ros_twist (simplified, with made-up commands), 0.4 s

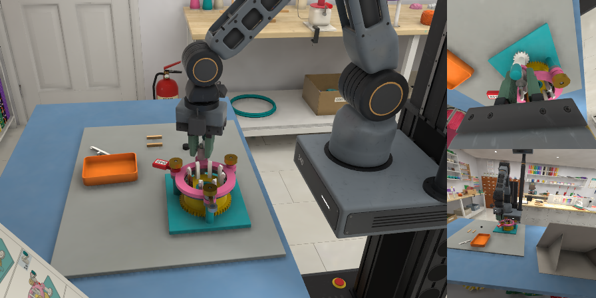R 438 27 105, 0 0 -100, -94 34 0, 21. Base. Camera 529 799 573, -15 -84 -52, -99 16 3

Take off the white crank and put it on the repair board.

twist: {linear: {x: 0.001, y: 0.000, z: 0.015}, angular: {x: 0.00, y: 0.00, z: 0.00}}
gripper: {position: 0.000}
cmd_vel: {linear: {x: 0.000, y: 0.000}, angular: {z: 0.000}}
